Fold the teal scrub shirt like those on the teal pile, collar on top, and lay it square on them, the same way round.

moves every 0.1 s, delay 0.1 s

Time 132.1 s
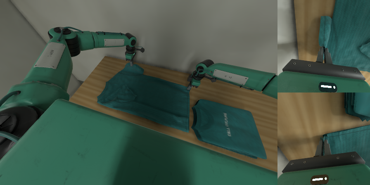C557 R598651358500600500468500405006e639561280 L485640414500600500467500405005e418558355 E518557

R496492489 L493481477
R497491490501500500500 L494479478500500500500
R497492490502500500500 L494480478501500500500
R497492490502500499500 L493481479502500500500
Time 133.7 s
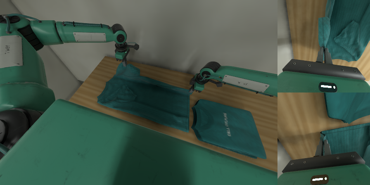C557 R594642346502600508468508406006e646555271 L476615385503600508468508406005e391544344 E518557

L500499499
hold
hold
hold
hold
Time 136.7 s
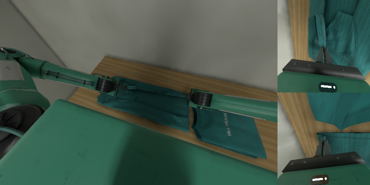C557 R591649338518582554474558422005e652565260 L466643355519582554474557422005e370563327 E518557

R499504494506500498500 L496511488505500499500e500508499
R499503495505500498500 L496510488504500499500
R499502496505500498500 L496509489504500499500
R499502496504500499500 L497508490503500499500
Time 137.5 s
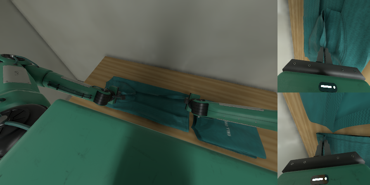C557 R590652335522574564477567430005e652571258 L464650348521576561475565428005e369569325 E518557

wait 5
R499500497 L499500496
R499501495499500500500 L498501493
R499502493 L497502491499500500500
R498501492499500501500 L497502490
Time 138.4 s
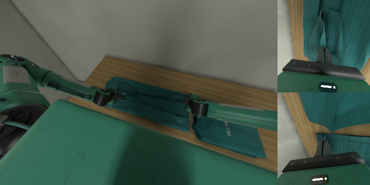C557 R590652335522575563477567429005e652571258 L463650347521576561475564428005e369569325 E518557

R497501491 L496502489499500500500
R498501492499500501500 L496501488499500500500
R498502492 L497501489499500501500
R497502492499500500500e500500501 L497502489499500501500
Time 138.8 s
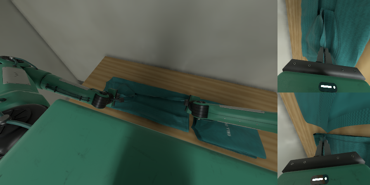C557 R589653332521575562476566428005e652572257 L462651344521577560475563427005e368570323 E518557

R498502493499500500500e500498502 L498502491499500500500
R498501495 L498501492499500500500
hold
L499500498
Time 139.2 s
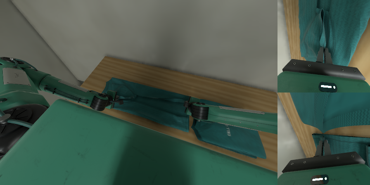C557 R588654329521576561476564427005e652572257 L461652340520578559475562426005e367571323 E518557

R500499499
hold
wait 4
R500498500500500500509 L500498500500500500509
R501497501500500500517 L501497501500500500517
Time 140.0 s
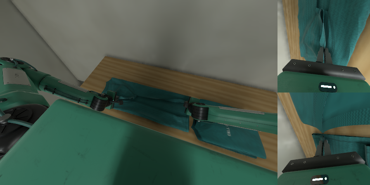C557 R588654329521577561476564427005e652572257 L461653339520579558475562426005e367571323 E518557

R501497502 L501497501
R501497502500500500508 L501497501500500500508
R501497502 L501497502
R501497502500500500505 L501497502500500500505
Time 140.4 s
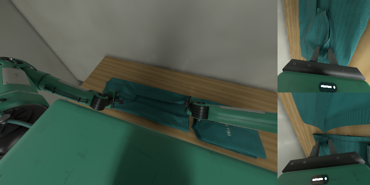C557 R589653330521577561476564427030e652571257 L461652340520579558475562425030e367570323 E518557

R501497502 L501497502
R500497501 L501497501
R500498500
L500499500
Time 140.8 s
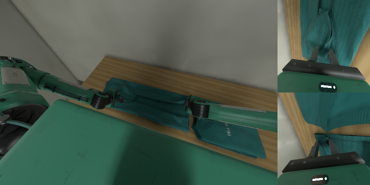C557 R589652331521577561476564427035e652570257 L462651341520579558475561425035e367570323 E518557

hold
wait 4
R500500499498500501500 L500500501497500501500
R499500498496500502500 L501500503494500502500
R499500498494500502500 L502500505492500503500
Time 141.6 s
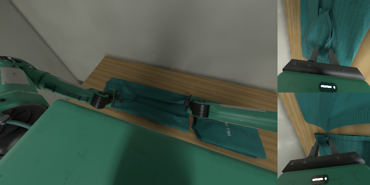C557 R589652331520578560475563426035e652570258 L461651342519580557474560424035e367569323 E518557

R499500497494500502500 L501501505491500503500e508490509
R499500497493500503500 L501501505490500504500
R500501495493500503500 L501501504489500504500
R500501494492500503500 L500501503488500504500
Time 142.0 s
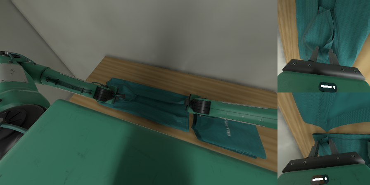C557 R588653330517583553473555421035e652568258 L462652344516587546472549417035e369566326 E518557

R499501494491500503500 L500501503488500504500
R497500494491500503500 L499501501488500505500
R497500493491500503500 L498502500487500505500
R498500492490500504500e498489506 L498501498486500505500
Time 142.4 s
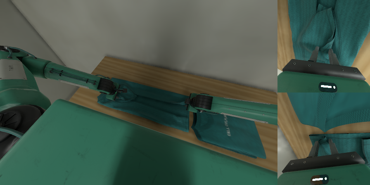C557 R588654328514590542471544415035e652565259 L462652345510595530470532410035e372562329 E518557

R497500491489500504500e498491506 L497501496487500504500
R496501489488500504500e497493507 L497501495487500504500
R495501487487500504500 L496502494487500504500
R496500486488500504500 L496501494488500504500
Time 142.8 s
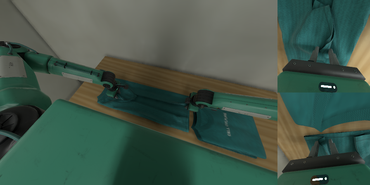C557 R587654324509596527469529409035e652562261 L461653344504599511468512406035e375560332 E518557

R496499487489500504500 L496501492489500504500
R496499487491500503500 L496500488491500503500e505496505
R495499487493500502500 L495499484494500503500
R496499487494500502500 L493498481495500502500
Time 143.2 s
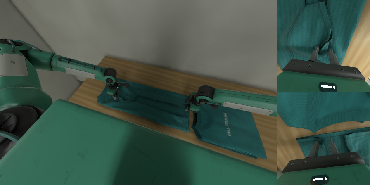C557 R585654320504599513468513406035e651560262 L460653342499600496468496405035e377559334 E518557

R496499487495500502500 L493498478495500502500
R496499487495500502500 L493497479495500502500
R496498488495500502500 L494497482495500502500
R496496490 L495495487
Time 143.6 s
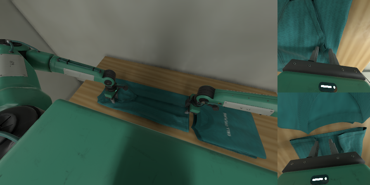C557 R583654314501600504468504405035e651560262 L457653333495599488468487406035e376559333 E518557

R496492491498500500500 L497492491500500500500
R495486491 L497487494502500499500
R493479493 L497482495502500499500
R492474495 L497477496503500499500
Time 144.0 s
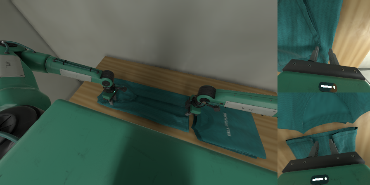C557 R581651310500600500468500405035e652559261 L455650329495599486468485406035e373558330 E518557

R492471496e500485500 L497475497e494495494
R491470495e500484500 L497474498502500499500e491490491
R492470496e499485501 L497474499502500499500
R492471497e499487501 L497474499502500499500
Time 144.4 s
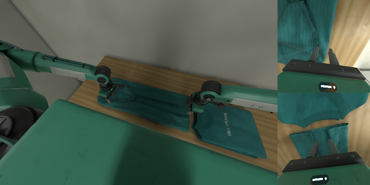C557 R578639309500600500468500405035e652553260 L454640328496599489468489406035e369555326 E518557

R493475497e498488502 L498478499502500500500
R496484498 L499486500
hold
hold
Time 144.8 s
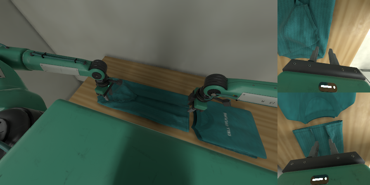C557 R575629308500600500468500405035e652548261 L453631328497600492468492406035e366552323 E518557

hold
hold
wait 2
L499500499
hold
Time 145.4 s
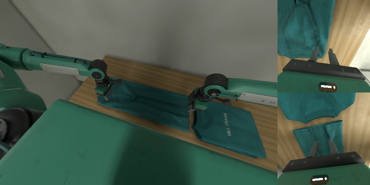C557 R575629308500600500468500405035e652548261 L453631328497600492468491406035e366552323 E518557

hold
hold
R502499504500496501500 L510498496500497500500
R503499509500493501500 L520497493501494500500
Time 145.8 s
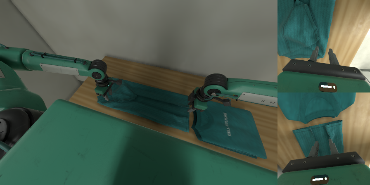C557 R575629308500600500468500405035e652548261 L453631328497600492468491406035e365552322 E518557

R505500513500492500500 L526497492501492500500
R506500513500491500503 L528497492501491500503
R506499513501490500500 L529497492501490500500
R506499513501490500500 L530497491501490500500e533496528
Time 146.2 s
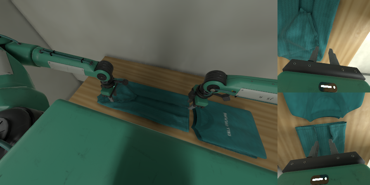C557 R577629312500600500477500403035e651548262 L461631326498600493477492403036e374551332 E518557

R506500515500489500500 L532497490502489500500e538494529
R506500515500489500500 L535497490502488500500
R506500515500488500500 L536498489501488500500
R506499515501487500504 L537498489501488499504
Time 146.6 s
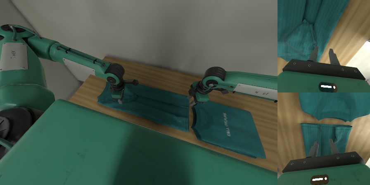C557 R580630319500600500494500400038e650548264 L476631322498600495494495400038e390551343 E518557

R506499515501487500500 L538498488502487499500
R505499515500487500500 L538498488502486500500e551503520
R505499514500486500500 L539499487501486500500e551500518
R505499513501485500503 L540499487501485500503
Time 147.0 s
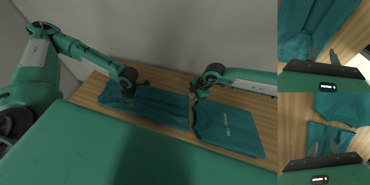C557 R582630325500600500511500401042e649549266 L490630318499600497510497401042e409552353 E518557

R505498511501485500500 L541499487502485499500
R504499509500485500500 L540500486502485499500
R503500508500484500500e497497505 L541500486501484500500
R503501508500484500500 L541501485500484500500
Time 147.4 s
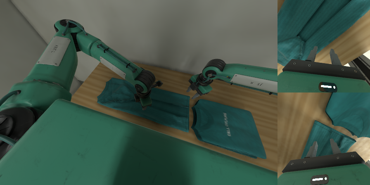C557 R584629331499600500535500406045e648548267 L509629312500600500534500406045e431553358 E518557

R503502507501484500500 L542502484500484500500
R502504507501484500500 L543503484500484499500e550508496
R502506506500484500500 L543505484500483499500e549507494
R502507506500484500500 L542507484500483500500e545511493
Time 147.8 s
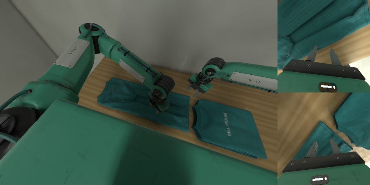C557 R585630334499600500553501415045e647547269 L524630307500600500553500415045e453556358 E518557

R502508505500484500500 L540508485500484500500e543515490
R501507505501484500500 L539508486500484499500e539512489
R501508503500484500500 L535509486500485499500
R500509503500484500500 L532509487500485499500
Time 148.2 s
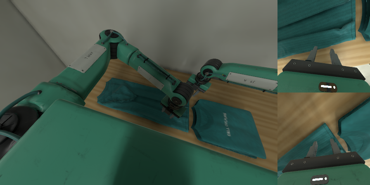C557 R587634337499600500574501432045e646550270 L544634300500600500574500433045e472561354 E518557

R500509502500485500500 L529509489500485500500
R500509501501486500500 L526509490500486500500
R500508500501488500500 L522509492501488499500
R499509500500491499500 L519509492501491499500
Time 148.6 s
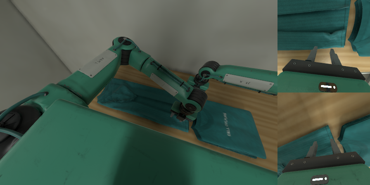C557 R587639338499600500587501450045e645552271 L557638295499600499587500450045e484566349 E518557

R498510500500493499500 L516510494500493499500
R498511500500495500500 L515511494500495500500
R499511499500496500500 L513512495500496500500
R499511499500496500500 L511511495500496499500
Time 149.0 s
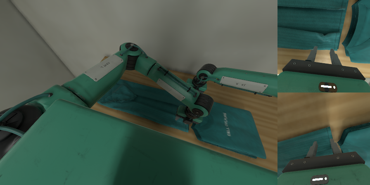C557 R587643339500600500592500460045e645554273 L565643293500600500592500460045e491570345 E518557

R498511499500496500500 L509511496500496499500
R498510499500496500500 L507510496500496500500
R499510499501497500500 L506510497500497500500e507504495
R500509499501497500500 L505509497500497500500
